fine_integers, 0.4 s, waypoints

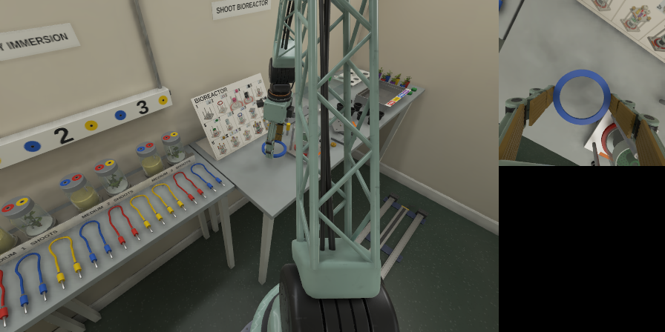R 562 -464 90, 1 0 -100, 42 -91 1, 112. Base. Camera 41 155 738, 54 -48 -69, -67 -74 0
56229,-46441,9009,30626,6738,85,11249,0,0,0

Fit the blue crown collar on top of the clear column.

55596,-48350,18264,30741,6553,-2,10935,-4,11,0
